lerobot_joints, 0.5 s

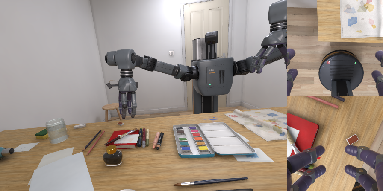R joints -38 117 31 56 -72 88 -39, 627 -667 74, 6 -12 -99, -93 -36 -1, 38, tips 22 -29 176, 22 29 176, -22 28 176, -22 -29 176. L joints 120 40 -91 90 -66 108 -36, 527 92 207, 0 0 -100, 0 -100 0, 151, tips 22 88 176, 22 -88 176, -22 -88 176, -22 88 176. Torso joints 313. Camera 1244 -528 298, -97 -7 -22, -5 99 -11
{"right_j1.pos": -37.6, "right_j2.pos": 116.9, "right_j3.pos": 30.6, "right_j4.pos": 55.8, "right_j5.pos": -72.4, "right_j6.pos": 88.2, "right_j7.pos": -39.3, "right_grip.pos": 25, "right_thumb_x.pos": 22.1, "right_thumb_y.pos": -28.6, "right_thumb_z.pos": 175.8, "right_index_x.pos": 22.1, "right_index_y.pos": 28.6, "right_index_z.pos": 175.6, "right_middle_x.pos": -22.1, "right_middle_y.pos": 28.4, "right_middle_z.pos": 175.8, "right_ring_x.pos": -22.1, "right_ring_y.pos": -29.2, "right_ring_z.pos": 176.0, "left_j1.pos": 120.0, "left_j2.pos": 40.0, "left_j3.pos": -90.7, "left_j4.pos": 89.9, "left_j5.pos": -66.2, "left_j6.pos": 108.1, "left_j7.pos": -36.4, "left_grip.pos": 100, "left_thumb_x.pos": 22.1, "left_thumb_y.pos": 87.6, "left_thumb_z.pos": 175.9, "left_index_x.pos": 22.1, "left_index_y.pos": -87.7, "left_index_z.pos": 175.8, "left_middle_x.pos": -22.1, "left_middle_y.pos": -87.7, "left_middle_z.pos": 175.9, "left_ring_x.pos": -22.1, "left_ring_y.pos": 87.7, "left_ring_z.pos": 175.9, "t1.pos": 313.5}

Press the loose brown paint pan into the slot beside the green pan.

{"right_j1.pos": -37.1, "right_j2.pos": 112.9, "right_j3.pos": 30.1, "right_j4.pos": 53.7, "right_j5.pos": -73.6, "right_j6.pos": 84.8, "right_j7.pos": -64.6, "right_grip.pos": 25, "right_thumb_x.pos": 22.1, "right_thumb_y.pos": -28.7, "right_thumb_z.pos": 175.8, "right_index_x.pos": 22.1, "right_index_y.pos": 28.7, "right_index_z.pos": 175.6, "right_middle_x.pos": -22.1, "right_middle_y.pos": 28.5, "right_middle_z.pos": 175.8, "right_ring_x.pos": -22.1, "right_ring_y.pos": -28.9, "right_ring_z.pos": 175.2, "left_j1.pos": 120.0, "left_j2.pos": 40.0, "left_j3.pos": -90.7, "left_j4.pos": 89.8, "left_j5.pos": -66.3, "left_j6.pos": 108.1, "left_j7.pos": -36.4, "left_grip.pos": 100, "left_thumb_x.pos": 22.1, "left_thumb_y.pos": 87.6, "left_thumb_z.pos": 175.9, "left_index_x.pos": 22.1, "left_index_y.pos": -87.7, "left_index_z.pos": 175.8, "left_middle_x.pos": -22.1, "left_middle_y.pos": -87.7, "left_middle_z.pos": 175.8, "left_ring_x.pos": -22.1, "left_ring_y.pos": 87.7, "left_ring_z.pos": 175.8, "t1.pos": 313.5}
